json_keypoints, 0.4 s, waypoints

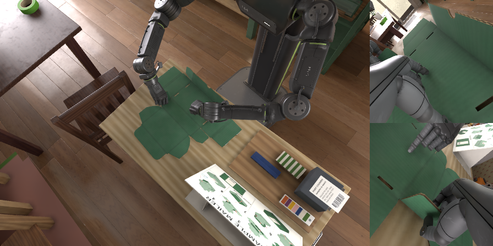R 588 -108 28, 16 -1 -99, 4 100 0, 2, tips 15 27 91, 15 47 92, 5 37 62, -8 34 55, -18 33 50. L 490 53 10, 1 1 -100, 0 100 1, 62, tips 12 11 103, 13 -91 103, 5 -37 62, -8 -33 56, -18 -33 50. Base. Camera 779 454 1071, -17 -36 -92, -75 65 -11
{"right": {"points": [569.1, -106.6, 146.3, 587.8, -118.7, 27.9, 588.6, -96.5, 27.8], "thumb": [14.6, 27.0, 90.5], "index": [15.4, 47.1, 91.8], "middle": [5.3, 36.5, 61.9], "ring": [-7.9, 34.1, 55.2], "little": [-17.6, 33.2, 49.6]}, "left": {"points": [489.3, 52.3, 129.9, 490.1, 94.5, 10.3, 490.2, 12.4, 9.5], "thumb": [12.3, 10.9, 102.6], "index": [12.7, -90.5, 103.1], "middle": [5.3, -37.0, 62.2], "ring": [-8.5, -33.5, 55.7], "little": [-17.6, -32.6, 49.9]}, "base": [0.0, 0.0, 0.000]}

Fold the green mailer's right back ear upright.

{"right": {"points": [557.5, -107.6, 153.6, 580.1, -117.5, 35.8, 580.3, -97.5, 35.8], "thumb": [14.6, 31.6, 90.5], "index": [16.4, 42.1, 91.8], "middle": [5.3, 35.8, 61.3], "ring": [-7.9, 34.2, 54.8], "little": [-17.9, 33.3, 49.4]}, "left": {"points": [489.4, 53.9, 117.5, 489.4, 87.5, -2.5, 489.2, 20.5, -2.5], "thumb": [11.9, 6.0, 103.7], "index": [13.7, -94.2, 101.3], "middle": [5.3, -37.0, 62.1], "ring": [-8.5, -33.5, 55.3], "little": [-17.3, -32.5, 50.7]}, "base": [0.0, 0.0, 0.001]}
